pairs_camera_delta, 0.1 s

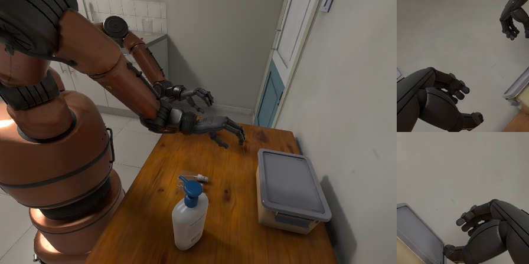R 94 26 524, 65 67 36, 75 -46 -48, 34, tips 12 16 104, 18 62 105, 3 63 105, -11 64 103. L 27 -95 740, 69 72 0, -52 49 70, 34, tips 13 -16 105, 18 -62 105, 3 -63 105, -10 -63 102. Camera 537, 6 -81 -59

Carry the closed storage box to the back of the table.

done
